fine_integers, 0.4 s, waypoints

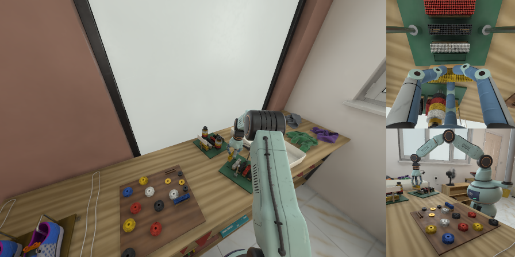R 491 -358 104, -1 1 -100, 17 99 1, 21, tips 0 -17 145, 14 5 144, -20 12 147. Base. Camera 49 172 780, 73 -36 -58, -44 -90 0
49130,-35770,10396,-2650,-31217,-141,2071,0,-1664,14497,1413,546,14377,-1993,1205,14676,0,0,0

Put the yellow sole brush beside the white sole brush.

48950,-35752,9506,-2750,-30884,129,563,0,-1129,14272,746,549,14105,-776,329,14076,21,4,0
